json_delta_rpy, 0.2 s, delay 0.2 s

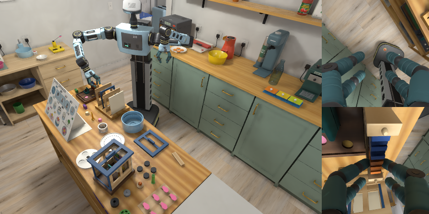R 467 -205 114, 9 51 -86, -91 39 14, 14, tips 18 -15 132, 19 16 131, -19 25 131, -19 -25 131. L 372 366 398, 0 0 -100, 35 -94 0, 33, tips 19 25 131, 19 -25 131, -19 -26 131, -19 26 131. Base. Camera 1753 711 1100, -75 -19 -63, -27 96 4

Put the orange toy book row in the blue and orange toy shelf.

{"right": {"grip": 0.20, "thumb": {"thumb_x": 0.0, "thumb_y": -5.3, "thumb_z": 0.7}, "index": {"index_x": 0.0, "index_y": 4.5, "index_z": -0.9}, "middle": {"middle_x": 0.0, "middle_y": 5.0, "middle_z": 0.1}, "ring": {"ring_x": 0.0, "ring_y": -4.9, "ring_z": 0.0}}}
